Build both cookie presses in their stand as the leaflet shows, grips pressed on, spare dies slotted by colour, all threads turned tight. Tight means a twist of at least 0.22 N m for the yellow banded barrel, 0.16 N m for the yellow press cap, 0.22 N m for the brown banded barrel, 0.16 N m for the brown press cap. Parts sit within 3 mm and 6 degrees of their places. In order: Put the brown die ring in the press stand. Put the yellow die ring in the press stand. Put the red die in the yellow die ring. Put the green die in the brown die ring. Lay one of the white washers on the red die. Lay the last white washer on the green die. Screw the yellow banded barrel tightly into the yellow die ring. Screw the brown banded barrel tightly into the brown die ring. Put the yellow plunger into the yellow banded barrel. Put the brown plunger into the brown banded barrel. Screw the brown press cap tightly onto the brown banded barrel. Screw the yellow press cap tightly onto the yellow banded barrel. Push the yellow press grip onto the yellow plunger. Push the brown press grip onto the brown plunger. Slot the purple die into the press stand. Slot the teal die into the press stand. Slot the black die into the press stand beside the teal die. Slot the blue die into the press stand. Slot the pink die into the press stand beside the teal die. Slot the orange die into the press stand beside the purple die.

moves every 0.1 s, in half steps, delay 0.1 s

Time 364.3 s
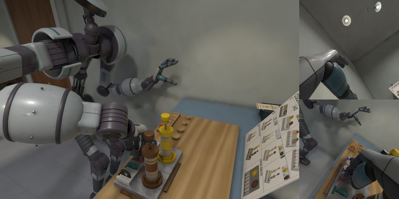C524 R482613382502600503549496587000t521551653i534568654m509568654e368524337 L538574520586501450503600508119t521514652i530370654m506370654e398623606

R500510500t501506498i499497499m500497499
R500506500t500499500i500501500m500501500
hold
Ri500501500m500501500
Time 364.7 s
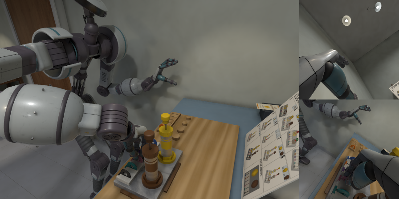C524 R482614382502600503549497587000t521549653i534569655m509569654e369524337 L538574520586501450503600508119t521514652i530370654m506370654e398623606

Rt500499500m500501500
Rt500497500i500503500m500503500
Rt500493500i500506500m500505500
R502490500t500496500i500502500m500502500
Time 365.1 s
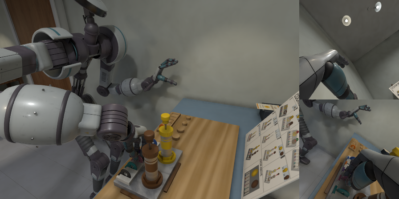C524 R482615382502600503549497587003t521547653i534571655m509571654e369524337 L538574520586501450503600508119t521514652i530370654m506370654e398623606

R502468504t500496500i500503500m500503500
R509452520i500501500m500501500e504480500
R524452551500500502500i500501500
R539464580
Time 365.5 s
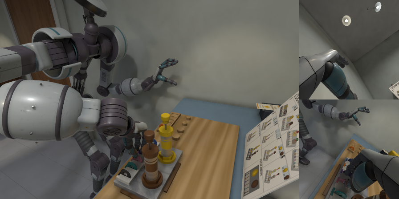C524 R483609383502600503549497587013t521542653i534575655m509575654e368523337 L538574520586501450504600508119t521514652i530370654m506370654e398623606

R546482598498500502500e576482495
R550490602e588480498
R550492604e594474500
R548496602e596476504
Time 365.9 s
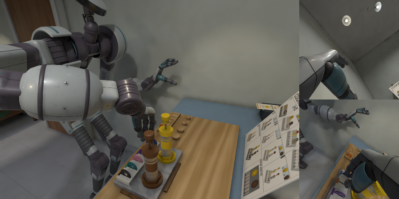C524 R492604401501600501549499587013t521542653i534575655m509575654e383518336 L538573520586501450504600508119t521514652i530370654m506370654e397622606

R548492602e602474510
R548490604500498500500
R548494604498498500500
R548496602e609474526
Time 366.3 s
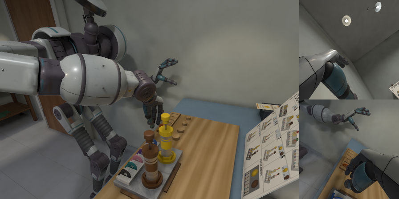C524 R501603422500600501549499587013t521542653i534575655m509575654e404512338 L538574520586501450503600508119t521514652i530370654m506370654e398623606

R548502598e609474532
R537514580e595484534
R522528545
R507530516
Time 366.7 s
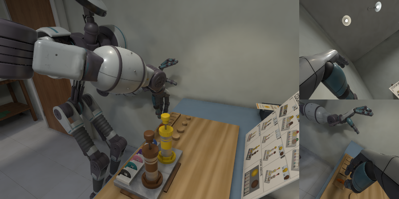C524 R511603442499600500548500587013t521542653i534575655m509575654e426507345 L538574520587501450503600508119t521514652i530370654m506370654e397623606

R500520500
hold
hold
hold
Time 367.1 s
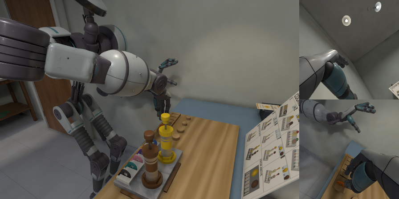C524 R512607444500600500549500587013t521542653i534575655m509575654e429509346 L538574520586501450503600508119t521514652i530370654m506370654e398623606

R500516500
R500532500
R500546500e516520505
R502546500e516516505
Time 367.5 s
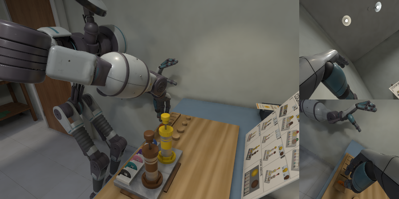C524 R511610444500600500549500587013t521542653i534575655m509575654e430511346 L538574520586501450503600508119t521514652i530370654m506370654e398623606

R500542500
R500534500t500502500i500498500m500498500
R500520500t500505500i500495500m500495500
R500510500t500505500i500494500m500495500
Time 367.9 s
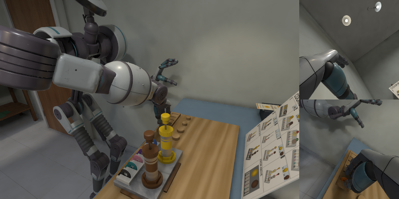C524 R512619444500600501549499587013t521542653i534575655m509575655e433515346 L538574520586501450503600508119t521514652i530370654m506370654e397623606

Rt500505500i500494500m500495500
R500500500t500505500i500494500m500495500
Rt500505500i500495500m500495500
Rt500504499i499497499m500498499
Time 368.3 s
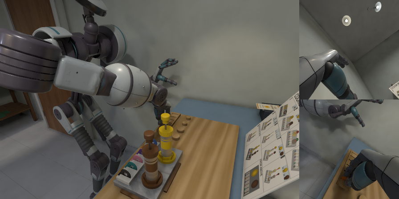C524 R512620444500600501549499587001t521547654i534568655m509569655e433516346 L538574520586501450503600508119t521514652i530370654m506370654e397623606

Rt501513495i498494497m499495497
R500502500t503522491i497490495m499492495
R500498500t503523490i498489495m499490494
R500478500t503523491i498488495m499489495
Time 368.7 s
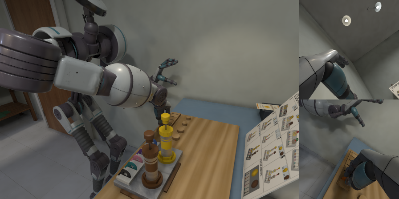C524 R512620444500600501549499587000t521549653i533567655m509568654e433516346 L538574520586501450503600508119t521514652i530370654m506370654e397623606

R498458496
R489450476e461476486
R478454449e435484477
R467458423502500500500e407498470
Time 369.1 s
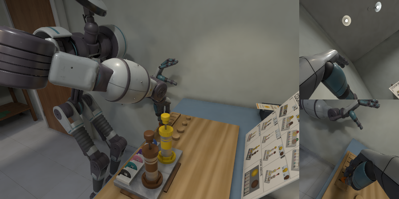C524 R511613443500600500549499587000t521549653i534566654m509568654e429513345 L538574520586501450503600508119t521514652i530370654m506370654e398623606

R460462410e389512467
R460468410502500500500e393514474
R463474416502500500500e403508480
R465476419502500500500e408510486
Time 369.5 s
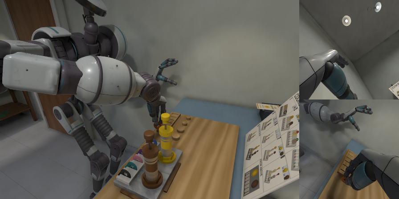C524 R503605426501600502549498587000t521549653i534566654m509567654e408514339 L538573520586501449504600508119t521514652i530370654m506370654e398622606

R465474415502500500500e408516490
R460478406502500500500e408512494
R458490404502500500500
R469510427
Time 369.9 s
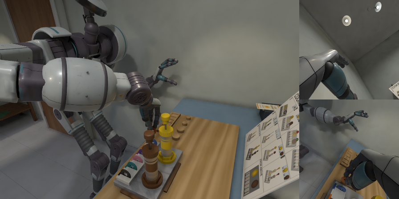C524 R496600408502600503549496587000t521549653i534566654m509567654e388516336 L538574520586501450503600508119t521514652i530370654m506370654e398623606

R482532457500500500500
R497546486
R504548502
R506530506500500500500e514502499
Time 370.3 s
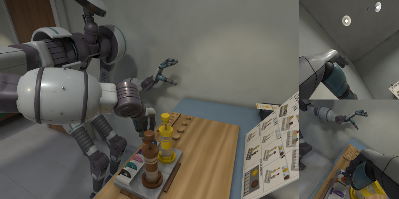C524 R491605398503600504549495587000t521549653i534566654m509567654e380521336 L538574520586501450503600508119t521514652i530370654m506370654e398623606

R502512504
hold
hold
R500506500
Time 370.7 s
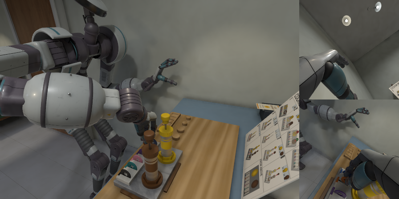C524 R492609399503600504549495587000t521549653i534566654m509567654e382521336 L538574520586501450503600508119t521514652i530370654m506370654e398623606

R500510500
R500512502
R502510504
R502508504
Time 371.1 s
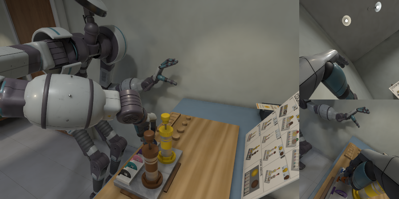C524 R492611399503600504549495587000t521549653i534566654m509567654e382521336 L538574520586501450503600508119t521514652i530370654m506370654e398623606

R502506502
R500508500
R500510498
hold
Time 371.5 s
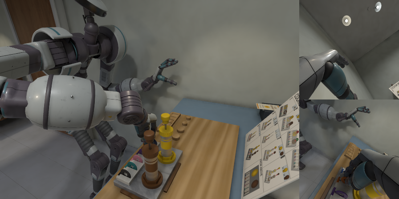C524 R492612400503600504549495587000t521549653i534566654m509568655e383522336 L538574520586501450503600508119t521514652i530370654m506370654e398623606

hold
hold
R500504500500504500500
R500510500500506500500t502517494i497491497m499491496
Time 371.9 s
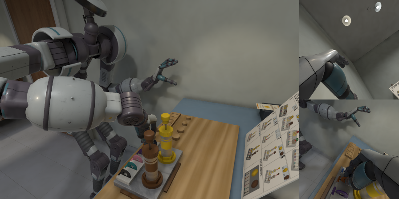C524 R492612399503600504549495587000t521549653i534566654m509568655e383522336 L538574520586501450503600508119t521514652i530370654m506370654e398623606

R500510500500506500500t501506498i499497499m500497499
R500506500t500499500i501500500m500501500
Ri501501500
Rm500501500
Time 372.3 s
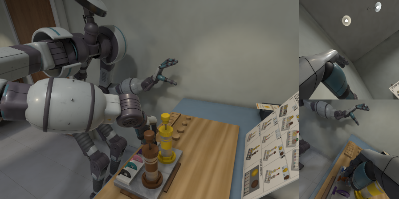C524 R492614399503600504552495585000t521547653i535567655m509569655e382523336 L538574520586501450503600508119t521514652i530370654m506370654e398623606

Rt500500499i499501500m500501500
Rt500498500i499503500m500503500
Rt500494500i500507499m500506499
Ri500506499m500504499
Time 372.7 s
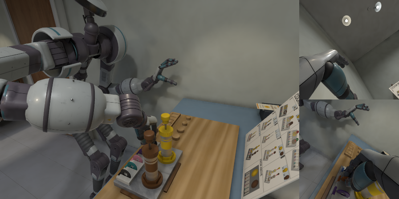C524 R492614399503600504552495585004t521546653i534570655m509571655e382523336 L538574520586501450503600508119t521514652i530370654m506370654e398623606

Rt500497500i500503500m500502500
R500498500
R496480496498502500500
R492458492498504500500t500498500i499501500m500501500
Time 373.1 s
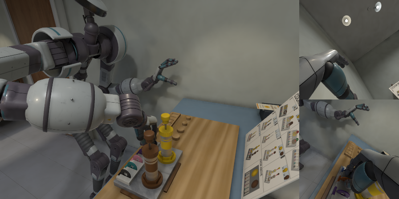C524 R492614399503600504552495585012t521542653i534574655m509574655e382523336 L538574520586501450503600508119t521514652i530370654m506370654e398623606

R473440471498510502500t500495500i499505500m500505500e442480504
R452434450500516502500t500491500i500508500m500508500e410482508
R437434431500520502500t500489500i500510500m500510500
R429440425500520502500t501489500i500511500m500511500
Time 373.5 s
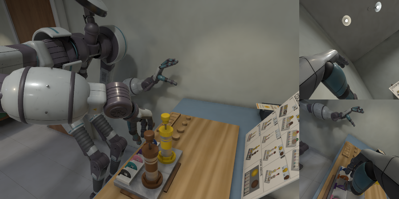C524 R486602392503600503559496581024t521536653i534580655m509580655e371519337 L538574520586501450503600508119t521514652i530370654m506370654e398623606

R427444421498520502500t501489500i500511500m500511500
R427450421498520502500t500489500i500511500m500511500
R427450421498520504500t500488500i500511500m500511500
R427450421498520504500t500488500i500511500m500511500
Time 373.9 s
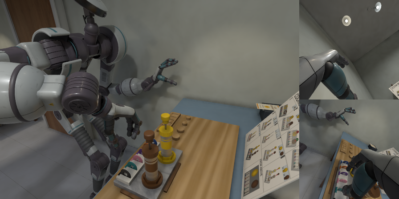C524 R471591376503600502570497572052t521522653i534594655m509594655e346523343 L538574520586501449503600508119t521514652i530370654m506370654e398623606

R427450421498520504500t500488500i500511500m500511500
R427452419500520502500i500509500m500509500
R427454419500520504500t500495500i500505500m500505500
R427458421498520504500
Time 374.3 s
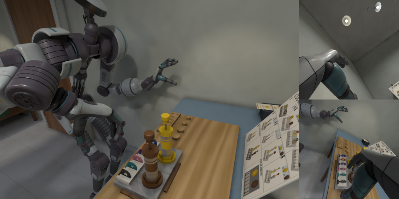C524 R456581360502600501579498561078t521509653i534607655m509607655e328529351 L538574520586501449504600508119t521514652i530370654m506370654e398623606

R441472436498518504500e455526532
R456486450498512502500
R477496471500506502500
hold
